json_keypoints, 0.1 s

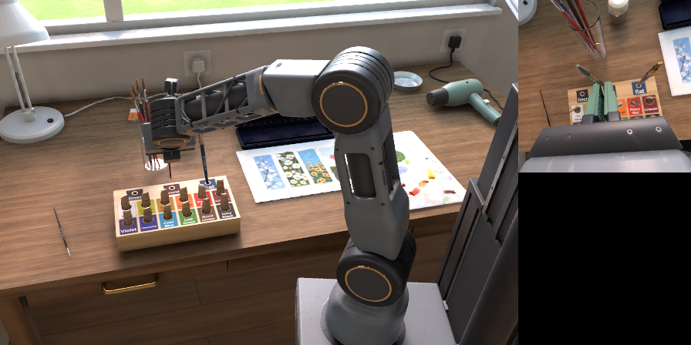R 457 -278 173, 19 -66 -72, -96 -28 0, 5. Base. Camera 256 614 794, 1 -79 -61, -100 -3 3
{"arm": {"points": [433.8, -198.2, 260.1, 468.5, -274.3, 173.2, 444.8, -281.1, 173.2]}, "base": [0.0, 0.0, 0.000]}

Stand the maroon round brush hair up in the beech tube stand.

{"arm": {"points": [433.9, -197.7, 258.0, 466.2, -274.2, 170.7, 446.6, -279.9, 170.8]}}
